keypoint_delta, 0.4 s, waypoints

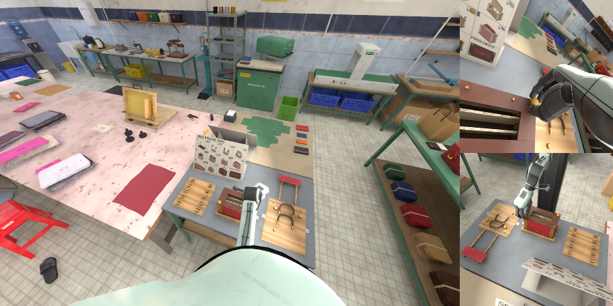R 157 854 456, 0 100 1, 62 0 79, 15, tips 19 38 149, 31 73 150, 8 73 149, -13 51 68. Base. Head 23 46. Camera 1011, 0 72 70, 100 0 0

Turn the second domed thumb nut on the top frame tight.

R500499501504501519499501478t502513496i499493498m499495498r500500500 B500500500
